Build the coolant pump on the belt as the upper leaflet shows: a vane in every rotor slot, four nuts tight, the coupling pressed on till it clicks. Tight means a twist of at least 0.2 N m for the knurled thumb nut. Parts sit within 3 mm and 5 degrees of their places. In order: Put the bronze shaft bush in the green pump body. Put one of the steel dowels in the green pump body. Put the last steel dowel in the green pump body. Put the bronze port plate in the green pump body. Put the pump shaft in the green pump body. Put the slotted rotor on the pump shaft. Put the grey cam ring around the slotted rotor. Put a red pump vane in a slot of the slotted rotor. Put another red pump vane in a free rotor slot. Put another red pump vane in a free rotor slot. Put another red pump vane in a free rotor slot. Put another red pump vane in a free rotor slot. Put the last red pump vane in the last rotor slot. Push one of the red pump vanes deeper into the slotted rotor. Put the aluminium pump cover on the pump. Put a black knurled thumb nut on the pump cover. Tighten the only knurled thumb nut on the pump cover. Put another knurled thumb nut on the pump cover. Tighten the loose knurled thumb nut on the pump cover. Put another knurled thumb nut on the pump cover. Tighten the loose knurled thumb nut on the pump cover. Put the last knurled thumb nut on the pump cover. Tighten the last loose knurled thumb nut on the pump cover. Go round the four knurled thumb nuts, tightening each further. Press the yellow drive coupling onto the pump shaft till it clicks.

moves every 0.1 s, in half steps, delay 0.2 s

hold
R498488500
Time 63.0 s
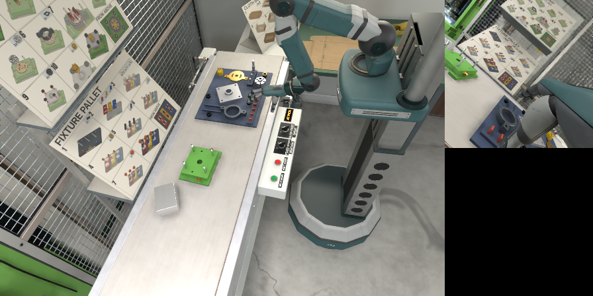C552 R510739487452588506414452519096t515488623i521606624m504606625e531623488

R498482501
R500486500
R500496500
hold
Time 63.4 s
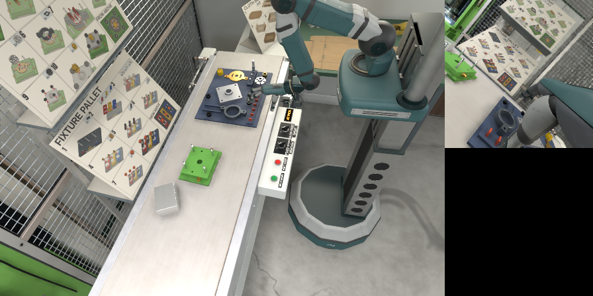C552 R510736487452588506414452519096t515488623i521606624m504606625e532620488

hold
R496496501
R473476510500502498500
R452454522499504496500
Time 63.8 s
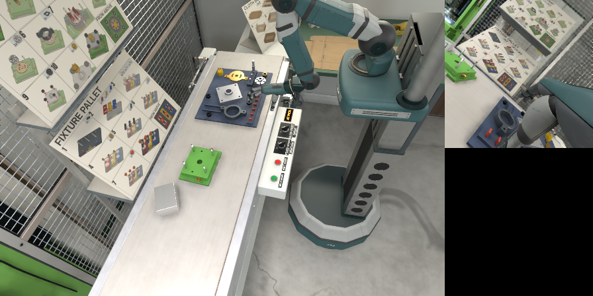C552 R510736487453588506414452519096t515488623i521606624m504606625e532620488

R459442546497510487500
R479444571495518476500
R490450586492522472500
R493456591491522469500
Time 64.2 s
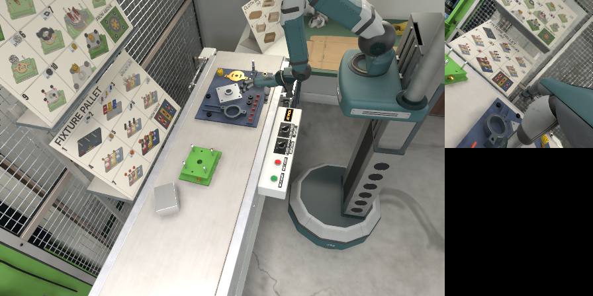C552 R502726496461592507412461526096t515488623i521606624m504606625e546601489

R496458587491520467500
R502460587489520467500
R513460585487520468500
R523460585487520468500
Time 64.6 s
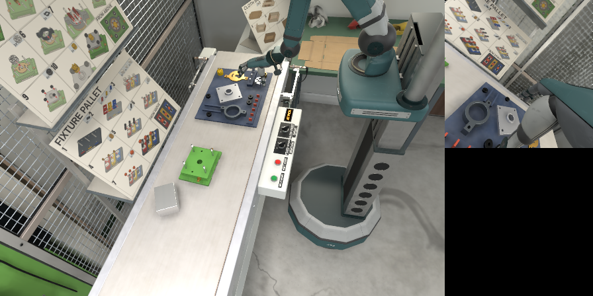C552 R502718514483598504411483541096t515488623i521606624m504606625e563587492

R532460583486520470500
R537462580484520470500
R539462579483520469500
R541462581483518469500
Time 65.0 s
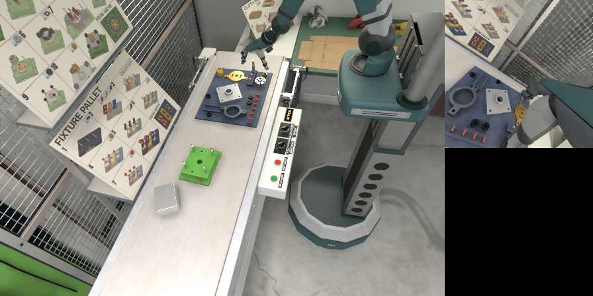C552 R507711528502600496415504553096t515488623i521606624m504606625e572583494

R541464581482518471500
R541466579480516473500
R536472568483514477500
R529478554486510482500
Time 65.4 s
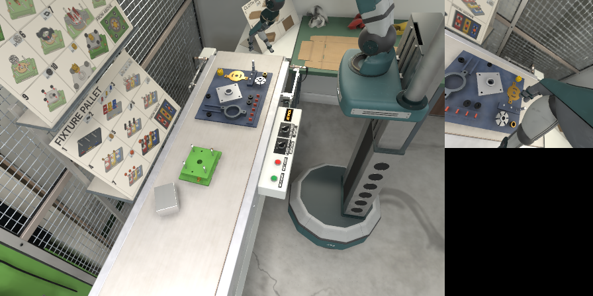C552 R517702545523595479428531562096t515488623i521606624m504606625e577582499

R517488531492504490500
hold
hold
hold
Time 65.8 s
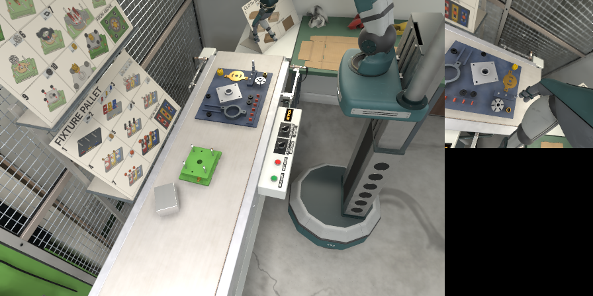C552 R520698551529591472434540563096t515488623i521606624m504606625e577584503

hold
Ri499500500m500493500
Ri497500500m500467494
Ri495500500m501444473
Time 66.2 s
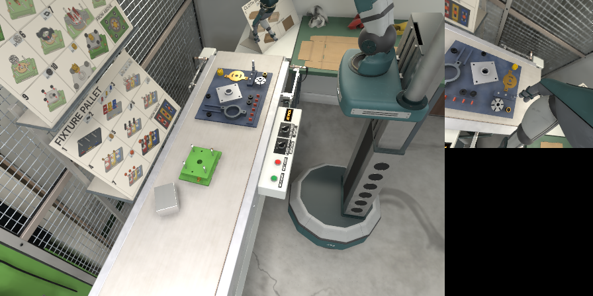C552 R521698551529591472434540563096t515488623i521606624m504605625e577584503

Ri495500500m502448457
Rm502471460
hold
Rm500498491
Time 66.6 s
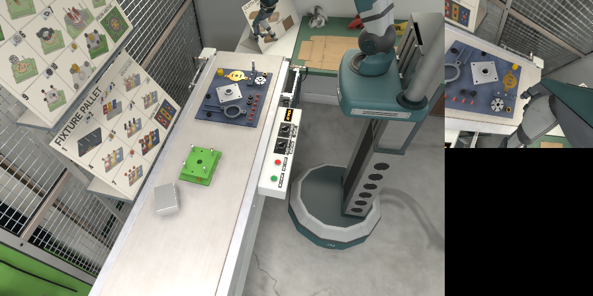C552 R521698551529592472434540563072t515488623i516605624m506545586e577584503

Rm500500494
hold
hold
hold
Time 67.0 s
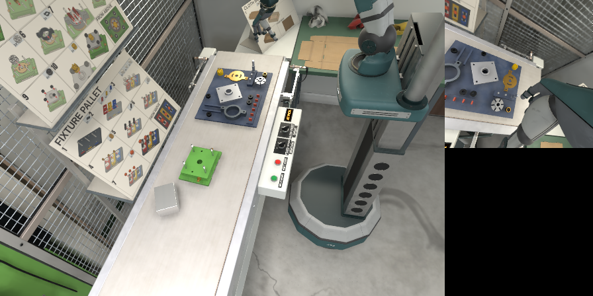C552 R521698551529592472434540563072t515488623i515605624m506544575e577584503

R500504502t500501501i500498501
R502522509503502503500t500512502i500483502
R504544517506504508500
R508572528512506511500t500513501i500487500
R508590535515508516500t500508500i500491499
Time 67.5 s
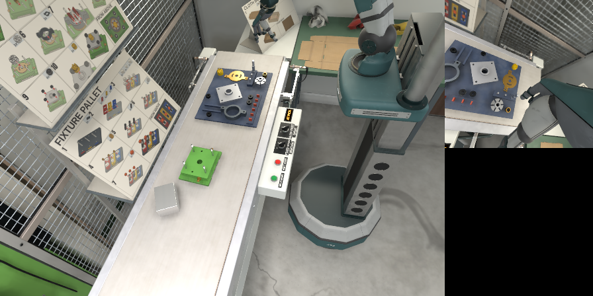C552 R521701553528592473434538564062t515493624i515595626m506544574e576585505

R510600537517508516500i500489500
R509602539519508517500t500503498i500488500
R509602539519508517500t500508499i500490500
R509602539519508517500t500511500i500495500
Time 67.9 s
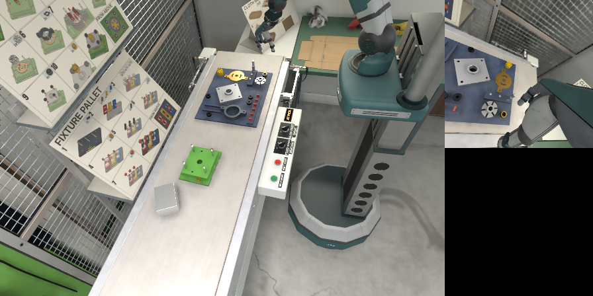C552 R522720560517597481434525571044t515504625i515581625m506544574e570593514

R511602540519506515500t500512500i500497500
R510598537519506515500t500506500i499500500
R509584531516506512500t500508499i501489498m500500499
R507564524512504509500t500503500i500499500m500500501
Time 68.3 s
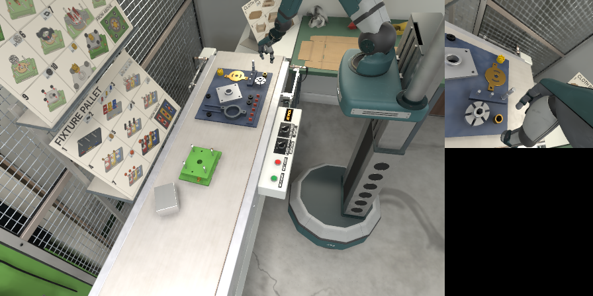C552 R523741568506600493436509576028t515515624i515574625m506544574e563608527

R505536514507502506500t500504500m500500501
Rt501510499i501492499m500500499
Rt500501500i500501500m501500500
Rm501500500
